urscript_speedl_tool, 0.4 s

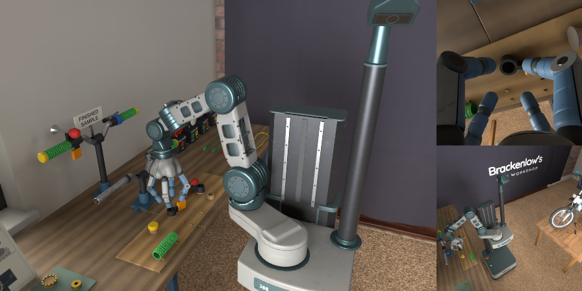R -181 695 1063, 7 99 -8, 100 -7 -1, 56, tips 0 -37 157, 37 0 157, 0 38 158, -38 0 158. Base. Camera 1570, -1 42 91, 100 2 0

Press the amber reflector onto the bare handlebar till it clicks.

speedl(in_tool([0.001, -0.001, 0.005, 0.00, 0.00, 0.00]), a=5)
rq_move(167)
set_thumb([0.000, 0.000, 0.000])
set_index([0.000, 0.000, 0.000])
set_middle([0.000, 0.000, 0.000])
set_ring([0.000, 0.000, 0.000])
set_base([0.000, 0.000, 0.000])
